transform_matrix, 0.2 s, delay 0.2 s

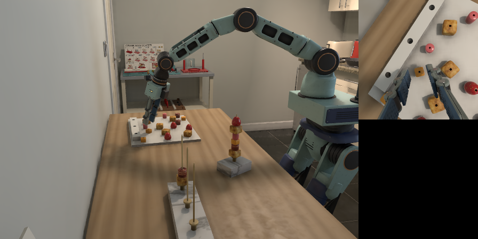R 731 -165 81, 26 -22 -94, -64 -77 0, 36. Base. Camera 794 1160 504, -14 -94 -31, -99 15 -1
matrix: 0.720 -0.644 0.258 0.731 -0.606 -0.765 -0.217 -0.165 0.338 0.000 -0.941 0.081; gripper: 0.036
base: 0.000 0.000 0.000

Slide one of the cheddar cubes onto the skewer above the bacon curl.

matrix: 0.720 -0.643 0.261 0.733 -0.605 -0.766 -0.219 -0.165 0.341 0.000 -0.940 0.072
